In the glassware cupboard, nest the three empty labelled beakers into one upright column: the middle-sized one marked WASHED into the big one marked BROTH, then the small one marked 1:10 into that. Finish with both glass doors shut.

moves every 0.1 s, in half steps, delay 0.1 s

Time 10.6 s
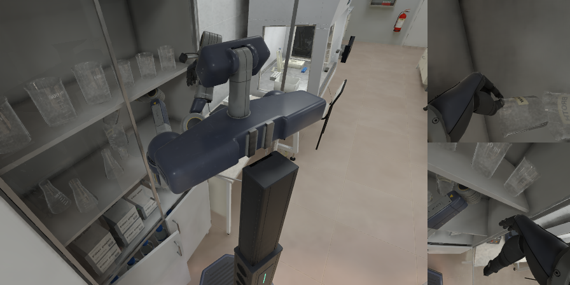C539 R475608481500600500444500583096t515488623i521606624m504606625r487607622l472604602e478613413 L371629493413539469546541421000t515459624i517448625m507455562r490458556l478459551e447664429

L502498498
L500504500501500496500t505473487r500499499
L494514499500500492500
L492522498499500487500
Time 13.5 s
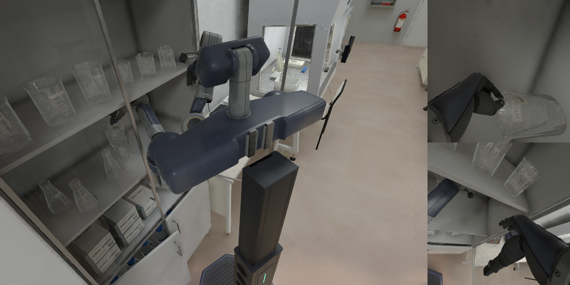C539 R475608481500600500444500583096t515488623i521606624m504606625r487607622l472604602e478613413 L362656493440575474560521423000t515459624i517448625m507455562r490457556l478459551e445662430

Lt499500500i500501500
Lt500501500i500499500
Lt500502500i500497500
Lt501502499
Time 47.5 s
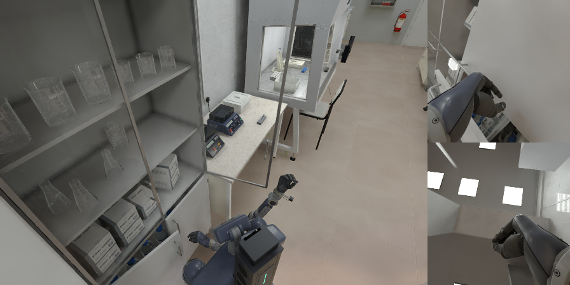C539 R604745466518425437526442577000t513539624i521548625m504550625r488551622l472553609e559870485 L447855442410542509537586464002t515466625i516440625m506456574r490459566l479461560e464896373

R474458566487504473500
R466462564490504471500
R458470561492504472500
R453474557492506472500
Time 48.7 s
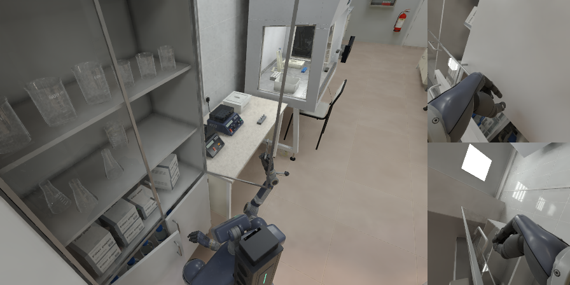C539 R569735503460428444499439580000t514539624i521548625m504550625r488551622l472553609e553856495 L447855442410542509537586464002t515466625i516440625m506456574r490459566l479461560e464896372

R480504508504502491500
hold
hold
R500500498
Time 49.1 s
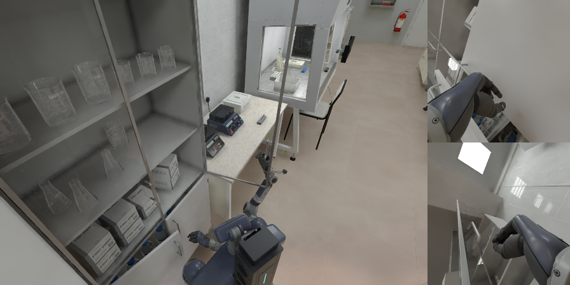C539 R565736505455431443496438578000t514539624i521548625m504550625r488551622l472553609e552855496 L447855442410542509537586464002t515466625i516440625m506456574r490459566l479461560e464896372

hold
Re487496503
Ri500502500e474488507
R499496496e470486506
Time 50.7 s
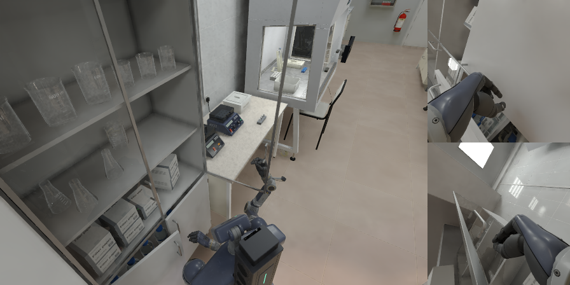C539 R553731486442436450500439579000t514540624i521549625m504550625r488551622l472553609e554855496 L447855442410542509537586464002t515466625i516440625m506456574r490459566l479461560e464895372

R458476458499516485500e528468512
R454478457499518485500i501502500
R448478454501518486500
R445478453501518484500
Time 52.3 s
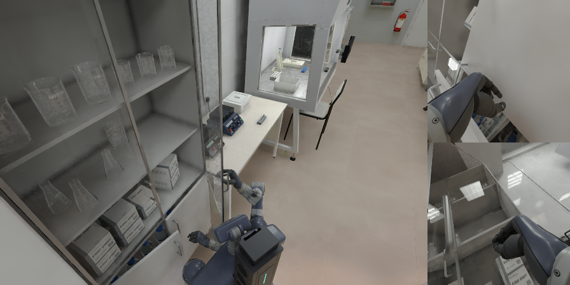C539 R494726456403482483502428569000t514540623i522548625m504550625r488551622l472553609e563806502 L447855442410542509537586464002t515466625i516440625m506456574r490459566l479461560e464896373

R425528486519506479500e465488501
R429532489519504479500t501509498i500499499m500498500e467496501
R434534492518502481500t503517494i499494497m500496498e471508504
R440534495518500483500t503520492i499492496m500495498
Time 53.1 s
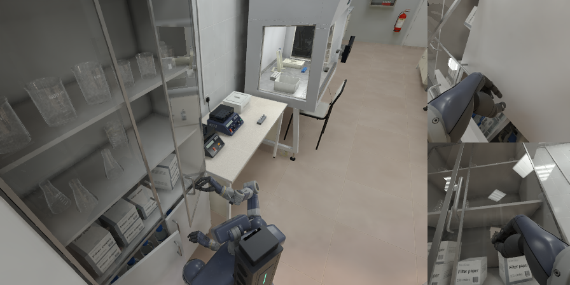C539 R466741453402512485483413547000t513543623i522546624m503549625r488551622l472553609e552805503 L447855442410542509537586464002t515466625i516440625m506456574r490459566l479461560e464896373

R465526499515498489500t503508497i499500499m501498499
R467526499514498491500t502500500i500503501m501500500
R471524500512498492500
R475520501510496494500
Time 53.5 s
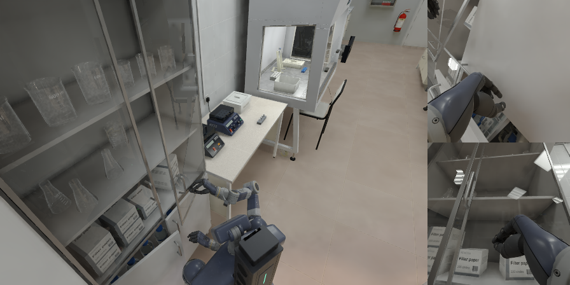C539 R458748454403521486475410537000t513541623i522548625m504550625r488550622l472553609e552806503 L447855442410542509537586464002t515466625i516440625m506456574r490459566l479461560e464896373

R478518499510496494500t501502499i500502500
R480518500510498494500
R482516500510498494500
R484516501509498496500
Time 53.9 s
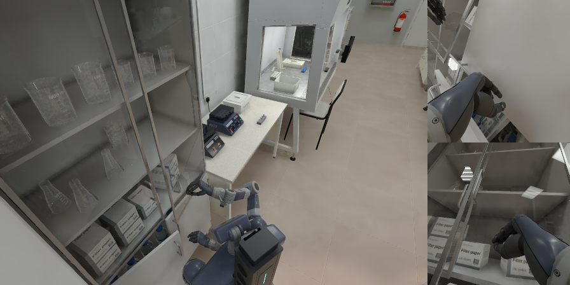C539 R453752454405526485470409530000t513540623i522548625m504550625r488551622l472553609e552807503 L447855442410542509537586464002t515466625i516440625m506456574r490459566l479461560e464896373

R486514499507498495500
R486512499507498497500
R488510499507498497500
R487510501505498497500
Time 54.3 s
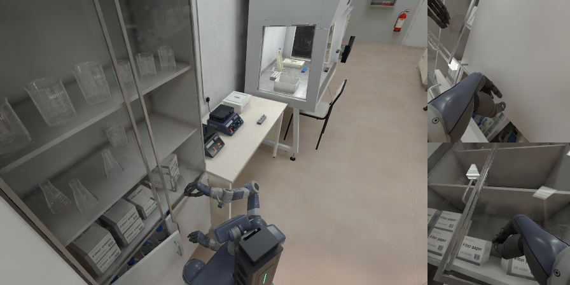C539 R450756454406530485467409524000t513540623i522548625m504550625r488550622l472553609e552807503 L447855442410542509537586464002t515466625i516440625m506456574r490459566l479461560e464896373

R488510499505498497500
R488512499505498497500
R488512499507498497500
R488512499507498495500
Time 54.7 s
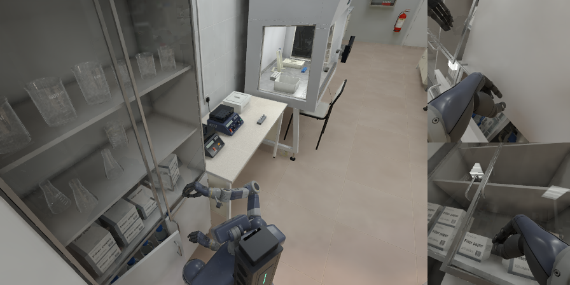C539 R447758455407533485465409520000t513540623i522548625m504550625r488551622l472553609e552807503 L447855442410542509537586464002t515466625i516440625m506456574r490459566l479461560e464896373

R488510499507498495500
R488510499505498497500i501503500
R488510499505498497500
R490510500507498497500
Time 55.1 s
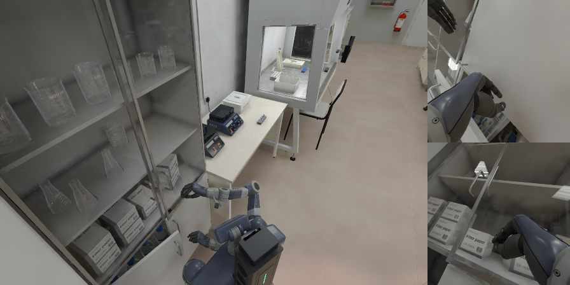C539 R445761455408536485462409515000t513540623i522548625m504550625r488551622l472553609e553806503 L447855442410542509537586464002t515466625i516440625m506456574r490459566l479461560e464896373

R490510500507498497500
R490510500505498497500t500502499
R489506502
R489502504e491506502
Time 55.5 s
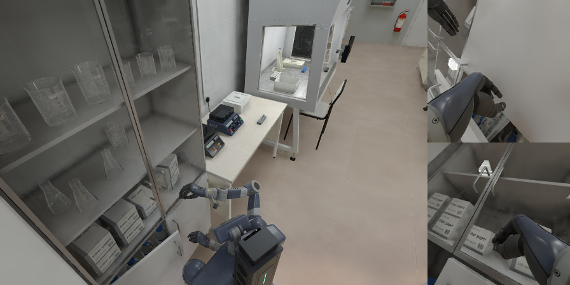C539 R442763456409539486460409511000t513540623i522548625m504550625r488551622l472553609e553806503 L446855442410542509537586464002t515466625i516440625m506456574r490459566l479461560e464896373

R493502503502500500500e491508502
hold
hold
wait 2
Rt501502500
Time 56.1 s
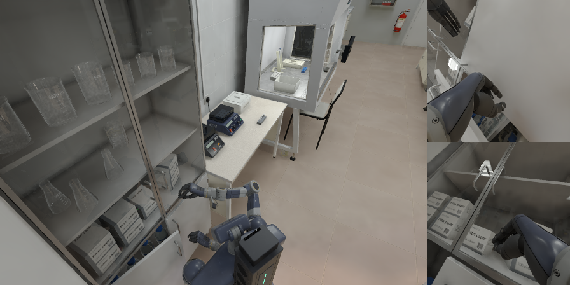C539 R441764456409538486460409510000t513540623i522548625m504550625r488550621l472553609e552807503 L447855442410542509537586464002t515466625i516440625m506456574r490459566l479461560e464895372

hold
R500500500
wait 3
R512498490
R527498481i501504501r500501500l500501501
R539498472t500489503i502514504m499511503r499513503l497512503
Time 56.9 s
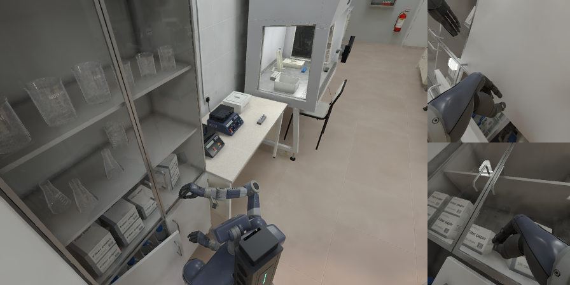C539 R442764456409539486460409511000t513540623i522548625m504550625r488551622l472553609e553807503 L446855442410542509537586464002t515466625i516440625m506456574r490459566l479461560e464895372

R548500469t500467503i503538504m499532504r498537504l495531501
R550500468t501451499i503553499m500550500r499549500l499540496
R550500468t501459496i499539497m501538498r501538497l503536491
R541500470i497525495l504519494
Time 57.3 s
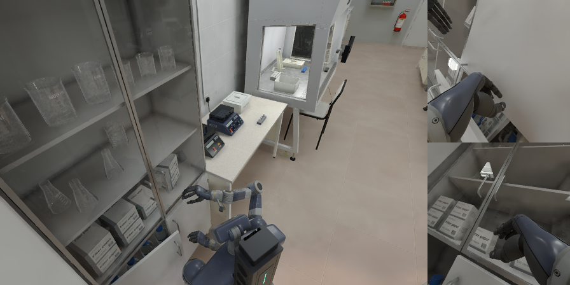C539 R452764450409538486460409511057t513510627i525582629m503581629r486586626l468582611e559806503 L447855442410542509537586464002t515466625i516440625m506456574r490459566l479461560e464895372

R531500478m500510498r501508498l502510495
R517498487t501498500
Ri499502499
Ri499500500
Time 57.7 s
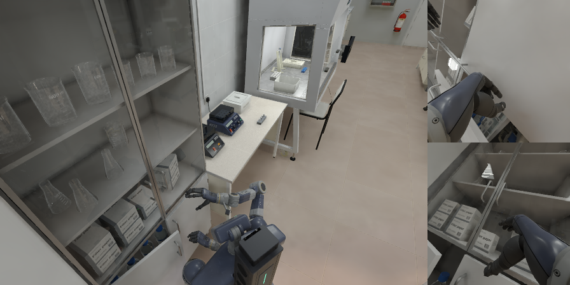C539 R459764446409538486460409510096t514487622i522606624m504605626r487606622l472602604e563805502 L447855442410542509537586464002t515466625i516440625m506456574r490459566l479461560e464895372

hold
hold
hold
hold
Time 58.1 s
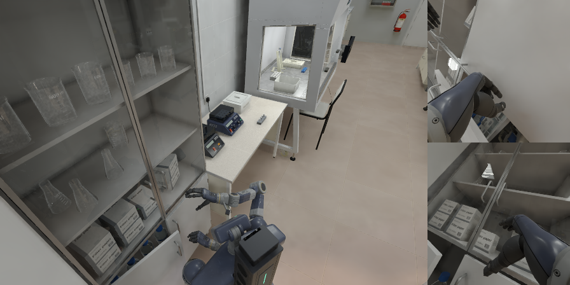C539 R459764446409538486460409510096t515487623i521606624m504606626r487606622l472602603e563805502 L447855442410542509537586464002t515466625i516440625m506456574r490459566l479461560e464895372

R500500498
hold
hold
hold
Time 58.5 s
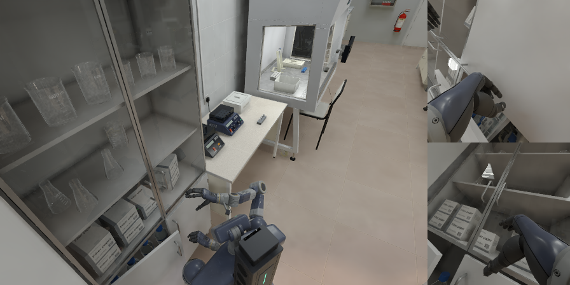C539 R459764446409538486460409510096t515487623i521606624m504606626r487606622l472602603e563805502 L447855442410542509537586464002t515466625i516440625m506456574r490459566l479461560e464895372

done
